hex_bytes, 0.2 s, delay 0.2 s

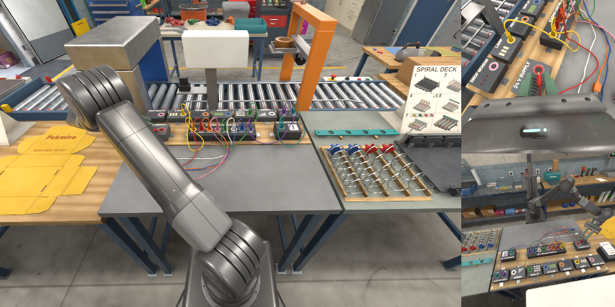R -348 497 682, 66 67 34, 47 -1 -88, 24. Base. Head 0 45. Camera 1452, 0 71 71, 100 0 0

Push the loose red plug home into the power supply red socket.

800800800800800800C9D800800800800800
